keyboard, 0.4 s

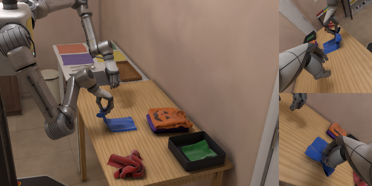R -162 865 1524, -6 100 -2, 97 7 24, 0, tips 18 47 131, 25 62 135, 7 61 135, -11 57 131. L -144 824 1771, 0 100 0, -48 0 88, 35, tips 14 -25 134, 25 -77 135, 6 -76 135, -12 -77 131. Base. Camera 1747, 2 44 90, 100 -4 0

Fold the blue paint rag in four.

R> d23 r2 w5 j3 thumb 0 1 0 L> x1
